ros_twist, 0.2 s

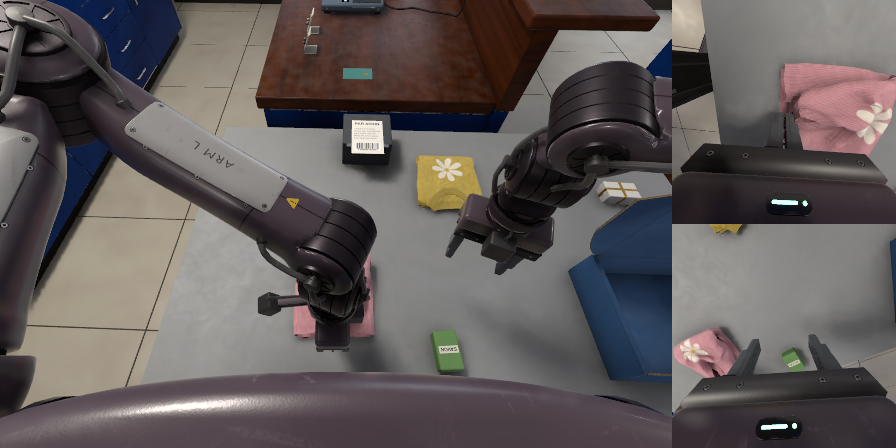R 354 -230 143, 0 0 -100, -39 -92 0, 69. L 269 3 46, 0 0 -100, 100 0 0, 2. Base. Head 0 57. Camera 125 -2 606, 54 0 -84, 0 -100 0

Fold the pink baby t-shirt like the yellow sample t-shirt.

right_twist: {linear: {x: 0.000, y: 0.000, z: 0.000}, angular: {x: 0.00, y: 0.00, z: 0.00}}
right_gripper: {position: 0.069}
left_twist: {linear: {x: -0.011, y: -0.002, z: -0.054}, angular: {x: 0.00, y: 0.00, z: 0.00}}
left_gripper: {position: 0.002}
cmd_vel: {linear: {x: 0.000, y: 0.000}, angular: {z: 0.00}}
head: {pan: 0.00, tilt: 0.00}
